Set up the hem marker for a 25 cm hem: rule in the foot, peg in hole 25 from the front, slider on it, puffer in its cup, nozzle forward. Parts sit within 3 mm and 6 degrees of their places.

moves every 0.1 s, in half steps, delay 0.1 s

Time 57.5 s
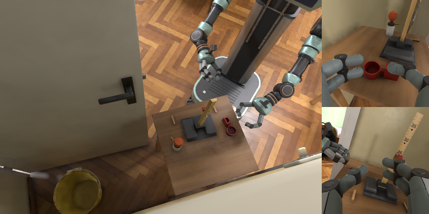C568 R569741388522494403411458483024t500479645i512520647m488520646e595704501 L606763338427530439435498576036t500527630i512474630m488474631e688706431

R517500521500500497500 L574504478509456491500
R510500514500500497500 L575502477511458491500
R506500509 L585502479512454489500
L589500484514456488500
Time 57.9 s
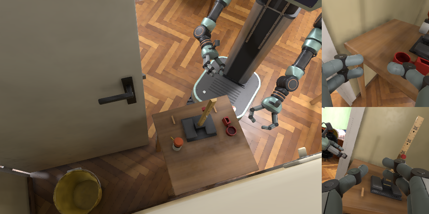C568 R572741392521493403410459483024t500479645i512520647m488520646e597703504 L623764333452540422415498552036t500527630i512474630m488474631e692704436

L569498492511466491500
L544498497508478496500
L520498499504490498500
hold
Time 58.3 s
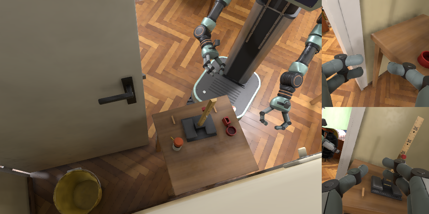C568 R572741392521493403410459483024t500479645i512520647m488520646e597703504 L634764332467547418407499537036t500527630i512474630m488474631e694702438

L498500499
L498500499
R500500500
hold
B501497502
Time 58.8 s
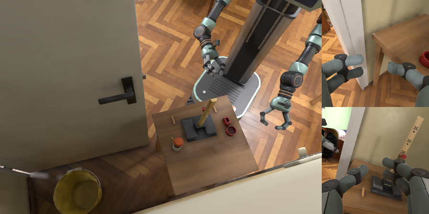C568 R572742392521493403410459483024t500479645i512520647m488520646e597703504 L634764332467547418407499537036t500527630i512474630m488474631e694702438

B503490507
B505481513
B507471518
B509463523
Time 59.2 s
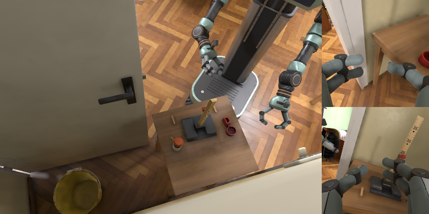C568 R568741392525493403411459480024t500479645i512520647m488520646e589703505 L632764334470547417406499534036t500527630i512474630m488474631e688702443

B512456529
B514450533
B515444537
B517439540
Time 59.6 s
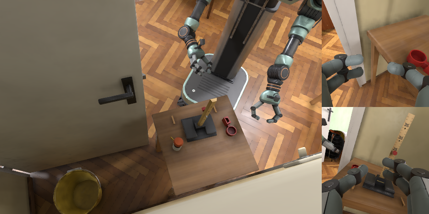C568 R554741393534493406413459472024t500479645i512520647m488520646e564703507 L623764341478547415403499525036t500527630i512474630m488474631e668702455

B518436543
B520432545
B520431546
B520430546
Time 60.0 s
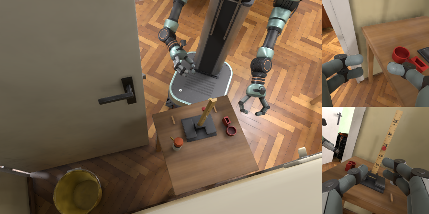C568 R534741392545493411417459461024t500479645i512520647m488520646e530703506 L610764349489547412401499512036t500527630i512474630m488474631e641702467

B519431546
B519431546
B518436543
B517440540
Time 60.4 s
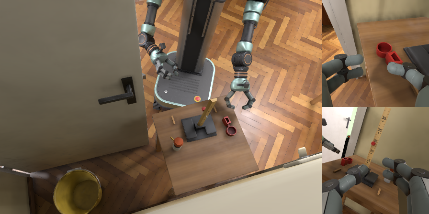C568 R515742388557493418423459451024t500479645i512520647m488520646e496703501 L596764356501547412400499499036t500527630i512474630m488474631e611702477

B515445536
B514449533
B512457529
B510464524
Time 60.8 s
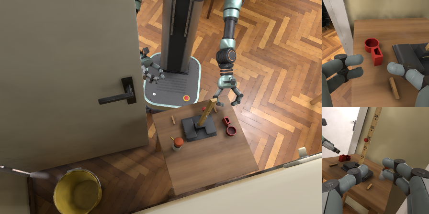C568 R501742383564493424428459443024t500479645i512520647m488520646e472703494 L584764359509547412401500489036t500527630i512474630m488474631e588702481

B507472519
B505480513
B502490507
hold
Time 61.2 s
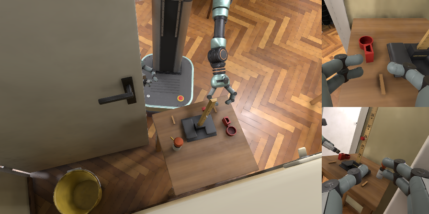C568 R495742381568493427431459440024t500479645i512520647m488520646e462703490 L580764360513547413401500485036t500527630i512474630m488474631e578702483

hold
hold
hold
hold
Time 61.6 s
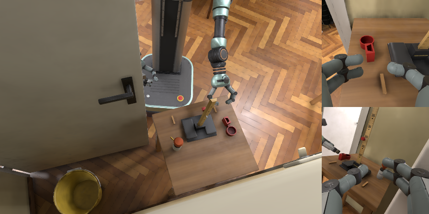C568 R496741381568493427431459440024t500479645i512520647m488520646e462703490 L581764360513547413401499485036t500527630i512474630m488474631e578702483

L501506491503496500500
L508514479504492501500
L514524463506486502500
L516532453508482503500
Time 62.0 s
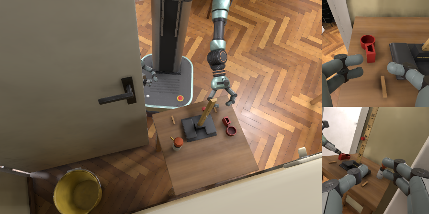C568 R496742381568493427431459440024t500479645i512520647m488520646e462703490 L582767356517549415402499480036t500527630i512474630m488474631e577704478

L517536448510480502500
L517534448510480502500
L515528457509482501500
L511522466507486500500
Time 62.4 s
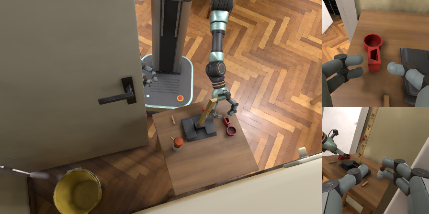C568 R496742381568493427431459440024t500479645i512520647m488520646e462703490 L586774346528555421406500467036t500527630i512474630m488474631e575709464

L508516479504490501500
L505510486504494501500
L503506495
hold
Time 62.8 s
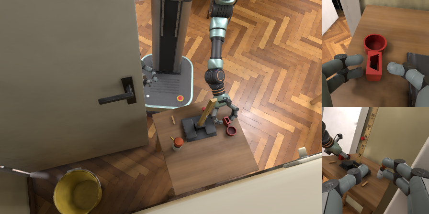C568 R496742381568493427431459440024t500479645i512520647m488520646e462703490 L587777343531558424408500462036t500527630i512474630m488474631e575710459

L502498501
hold
Lt500496500i500504500m500504500
Li500505500m500505500
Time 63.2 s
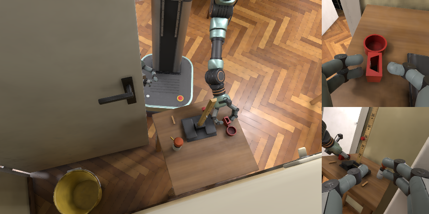C568 R496742381568493427431459440024t500479645i512520647m488520646e462703490 L587777343531558425408500462035t500526630i512475630m488475631e575710459

Lt500496500i500505500m500505500
Lt500497500i500505500m500505500
Li500505500m500505500
Lt500497500i500505500m500505500
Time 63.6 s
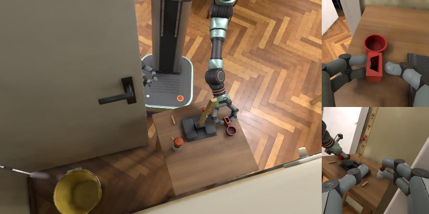C568 R496742381568493427431459440024t500479645i512520647m488520646e462703490 L587777343531558425408500462024t500522630i512481630m488481631e575710459

Lt500497500i500505500m500505500
Lt500496500i500505500m500505500
Lt500501500i500499500m500505500
Lt500499498i500501499m500501499
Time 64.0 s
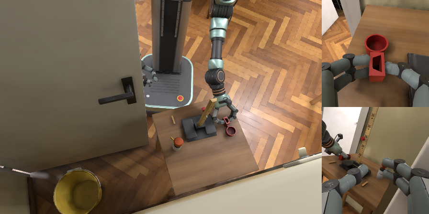C568 R496742381568493427431459440024t500479645i512520647m488520646e462703490 L587777343531558424408500462018t500520631i512485631m488485631e575710459

Lt500495497i500504498m500503498
Lt500491495i500507497m500505496
Lt500491496i500507497m500506497
Lt500491496i500508497m500508497
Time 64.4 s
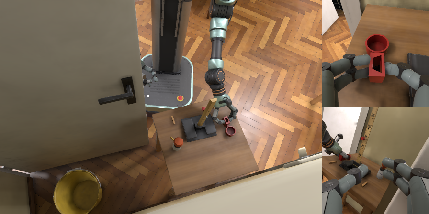C568 R496742381568493427431459440024t500479645i512520647m488520646e462703490 L587777343531558425408500462016t500519629i512486630m488486631e575710459

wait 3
L500492500
L500484500
L497468500497502500500
L498454499493506500500
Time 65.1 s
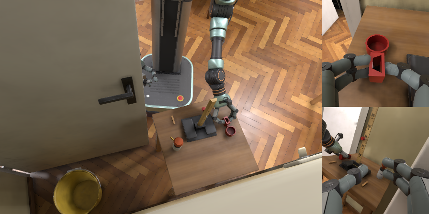C568 R496742381568493427431459440024t500479645i512520647m488520646e462703490 L587775343531558424407500462016t500519629i512486631m488486631e575710460

L499436492481516499500
L500426486471528497500
L498416482465536497500
L497412480463538496500
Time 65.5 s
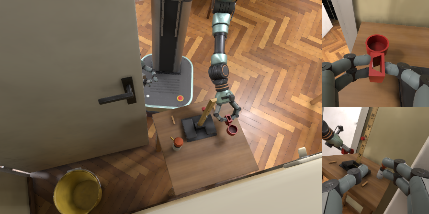C568 R496742381568493427431459440024t500479645i512520647m488520646e462703490 L586764341523548415404497472016t500519629i512486631m488486631e579709465

L494410481466540496500
L490414483472540495500
L487416484475540494500
L486422485477538494500
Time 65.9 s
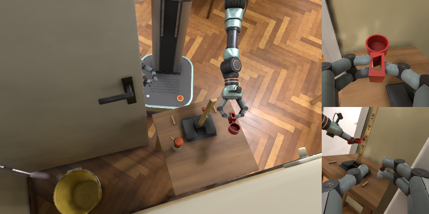C568 R496742381568493427431459440024t500479645i512520647m488520646e462703490 L584743336495524403400498505016t500519629i512486631m488486631e597705468

L482422485482538495500
L476416486483542493500
L473410486484546491500
L472410488485548490500
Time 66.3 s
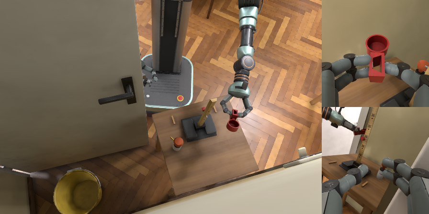C568 R496742381568493427431459440024t500479645i512520647m488520646e462703490 L581729333471513405405504530016t500519629i512486631m488486631e608702465

L471408489489548488500
L469410493492546484500
L466406493494546481500
L465410497495546479500
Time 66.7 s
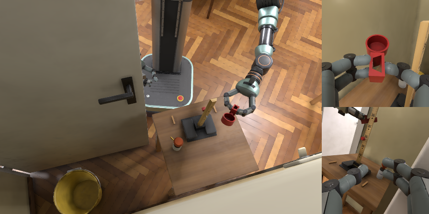C568 R496742381568493427431459440024t500479645i512520647m488520646e462703490 L573708331438510422424517562016t500519629i512486631m488486631e629692452

L459414506497544476500
L452418515498544474500
L444436527500540476500
L439456538502538477500
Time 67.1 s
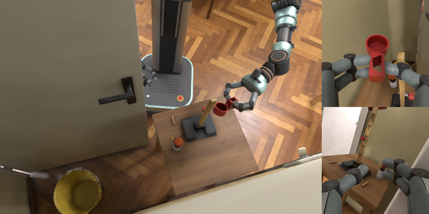C568 R496742381568493427431459440024t500479645i512520647m488520646e462703490 L564691333420522445451529582016t500519629i512486631m488486631e635685440

L444480539503530482500
L460502528501518491500
L481514516500508497500
L494514508
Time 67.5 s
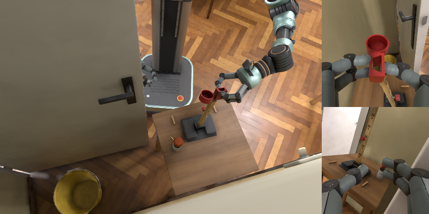C568 R496742381568493427431459440024t500479645i512520647m488520646e462703490 L555688340414531459469532590016t500519629i512486631m488486631e631689436

L499508504500502500500
L499504502
Lt500492497i500508496m500508496
hold
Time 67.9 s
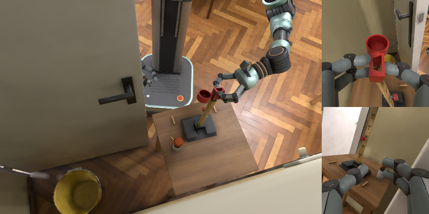C568 R496742381568493427431459440024t500479645i512520647m488520646e462703490 L554690340413531461471532590016t500519629i512486631m488486631e629691436

hold
L499496502
L499494502497498500500
L499496502
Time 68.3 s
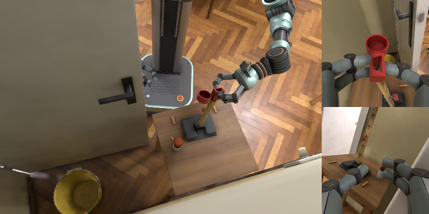C568 R496742381568493427431459440024t500479645i512520647m488520646e462703490 L554690340413531461471532590016t500519630i512486630m488487631e629691437

L497504500
L497506498499500502500
L497508498
L497506498
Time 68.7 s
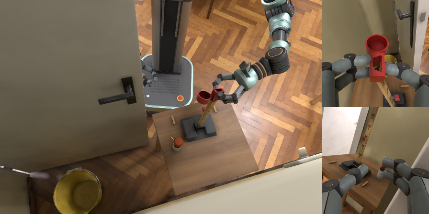C568 R496742381568493427431459440024t500479645i512520647m488520646e462703490 L554691340413530460470533589016t500519630i512486630m488487631e628692437

L497506500
L496502499
L497500498
L496496495501500498500
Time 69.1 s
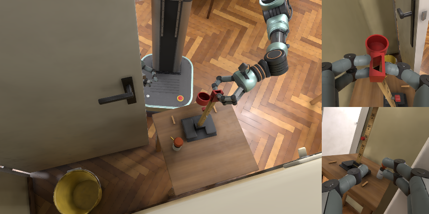C568 R496742381568493427431459440024t500479645i512520647m488520646e462703490 L553693339413530460470533589016t500519630i512486630m488487631e626693437

L495496494504500498500
L493498495511502495500
L496500495520502492500
L496500495528502488500
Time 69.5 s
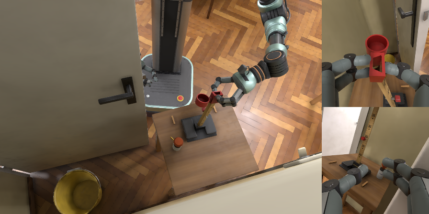C568 R496742381568493427431459440024t500479645i512520647m488520646e462703490 L552693338414534462471529591016t500519630i512486630m488487631e623695432

L496502495528502488500
L495502497526502487500
L497504498525502486500
L496504499524500487500
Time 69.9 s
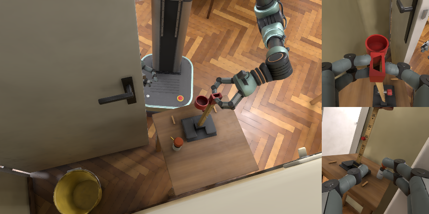C568 R496742381568493427431459440024t500479645i512520647m488520646e462703490 L552694337416546470474515595016t500519630i512486630m488487631e619696426

L497508500520500489500
L499510502515500493500
L500508503508500496500
L501510506
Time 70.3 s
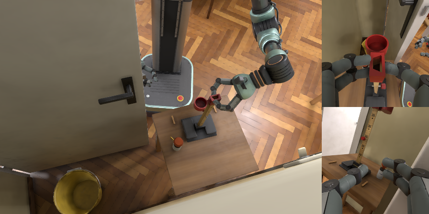C568 R496742381568493427431459440024t500479645i512520647m488520646e462703490 L552696336420556478475502597016t500519630i512486630m488487631e613697419

L501510506
L499510504
hold
hold
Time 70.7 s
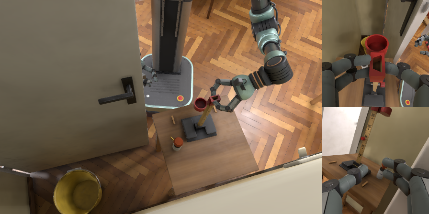C568 R496742381568493427431459440024t500479645i512520647m488520646e462703490 L552698337421557479475502597016t500519630i512486630m488487631e613698420

hold
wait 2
L499496504
hold
hold
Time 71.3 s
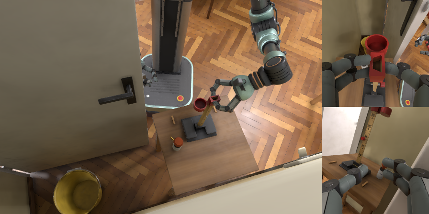C568 R496742381568493427431459440024t500479645i512520647m488520646e462703490 L552698337421557479475502597016t500519630i512486630m488487631e613698420

hold
L499512502
L499528502
L499548502
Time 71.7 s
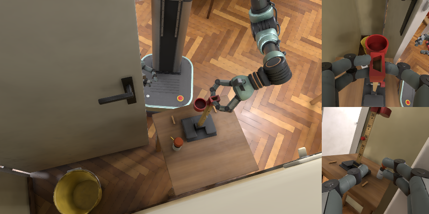C568 R496742381568493427431459440024t500479645i512520647m488520646e462703490 L552700337420557479475502597016t500519630i512486630m488487631e612698421

L499562502
L498570503
L499570504
L500572503
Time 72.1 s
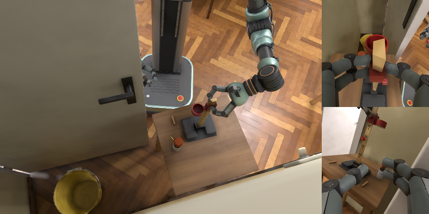C568 R496742381568493427431459440024t500479645i512520647m488520646e462703490 L552713337420557479475502597016t500519630i512486630m488487631e609701425

L499566502
L499556502499500502500
L499542502
L499526502
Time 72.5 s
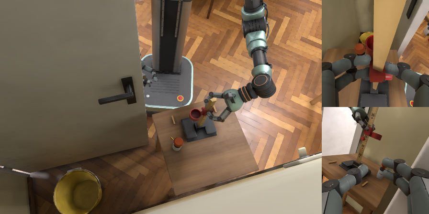C568 R496742381568493427431459440024t500479645i512520647m488520646e462703490 L552727337420556479475502597016t500519630i512486630m488487631e605704428

L499514502
hold
L500500503501500498500
hold
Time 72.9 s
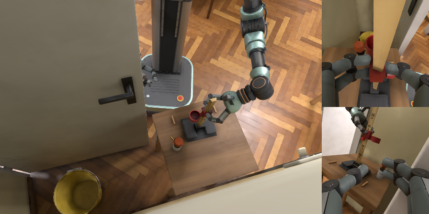C568 R496742381568493427431459440024t500479645i512520647m488520646e462703490 L552730337420556479475502597016t500519630i512486630m488487631e604704428

hold
R490496510502500504500 Lt500494498i500506497m500506497
R483496520505498511500 Lt500498499i500502499m500502499
R486496517 Lt500501500i500499500m500499500
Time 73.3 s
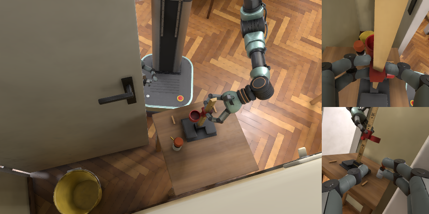C568 R494741383568497427433458439024t500479645i512520647m488520646e460702493 L552730337420556479475501597016t500520630i512486630m488486631e604704428

R494498508 Lt500502500i500498500m500498500
Lt500503500i500497500m500497500
Lt500504500i500496500m500496500
L505494503t500510500i500487500m500487500
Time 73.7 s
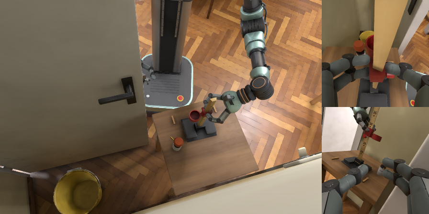C568 R494741383568498427434457439024t500479645i512520647m488520646e459701494 L552730337420557479475501597023t500523630i512483631m488483631e604704428

L515488506t500513504i500481506m500480506
L538482509499498492500t500512506
L559482507500496483500
L581486486502490470500t500503502
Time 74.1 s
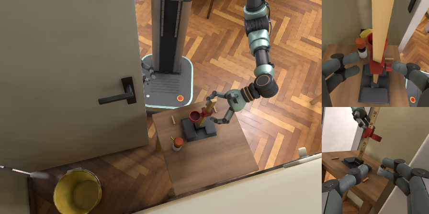C568 R494741383568498427433457439024t500479645i512520647m488520646e459701494 L559727338424561478474503597055t500537635i512465636m488465637e611701429

L595492462505484462500
L603494443504482459500
L601496439503480461500
L600494441502480462500
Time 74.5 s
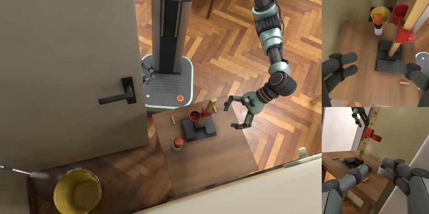C568 R494741383568498427433457439024t500479645i512520647m488520646e459701494 L580727327446580472464509593056t500537636i512464637m488464637e617696422

L594494449503482465500
L572492463502486472500
L547494479501492481500
L521496491500496490500
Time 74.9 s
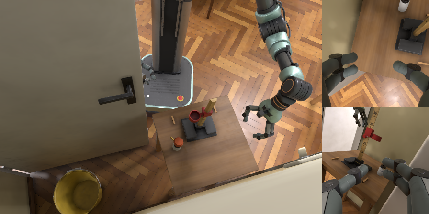C568 R494741383568498427433457439024t500479645i512520647m488520646e459701494 L596726319466589469457515589056t500537636i512464637m488464637e618692415

hold
L498498503
hold
hold
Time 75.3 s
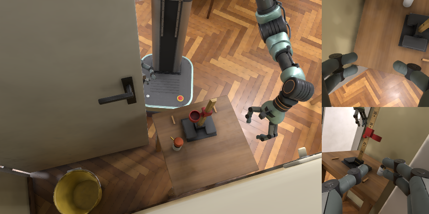C568 R494741383568498427433457439024t500479645i512520647m488520646e459701494 L597726318467589469457515589056t500537636i512464637m488464637e618692414

hold
R498498503
R498498506
hold
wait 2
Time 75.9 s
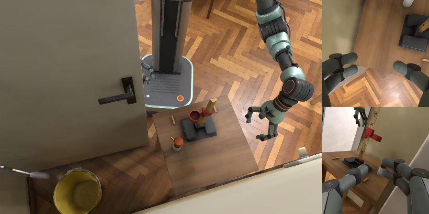C568 R494741384568498427433457439024t500479645i512520647m488520646e459701494 L597727318467589469457515589056t500537636i512464637m488464637e618692414

hold
B501494498
B504483494
B507470490
B510459486
